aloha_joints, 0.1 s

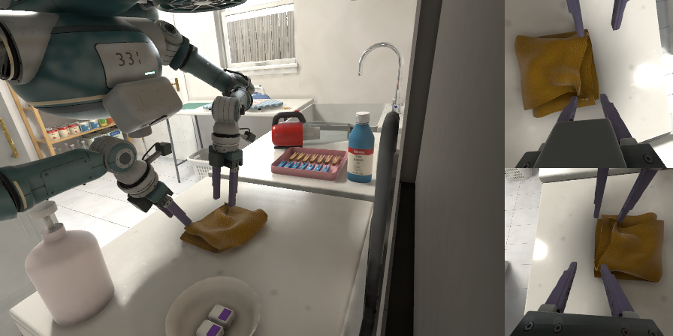R joints 38 41 -88 128 -135 59 3, 159 -4 904, -6 50 -87, 99 -11 -13, 46. L joints 39 42 -72 120 58 -88 -29, 207 116 898, -13 -9 -99, -98 18 12, 44. Torso joints 663. Camera 600 -380 1238, -47 79 -39, 87 48 -10
[0.673, 0.733, -1.261, 2.087, 1.011, -1.544, -0.510, 0.55, 0.658, 0.716, -1.527, 2.232, -2.354, 1.036, 0.052, 0.58, 0.663]

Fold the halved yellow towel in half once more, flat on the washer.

[0.679, 0.734, -1.256, 2.098, 1.022, -1.555, -0.504, 0.55, 0.662, 0.715, -1.523, 2.254, -2.353, 1.054, 0.067, 0.58, 0.663]
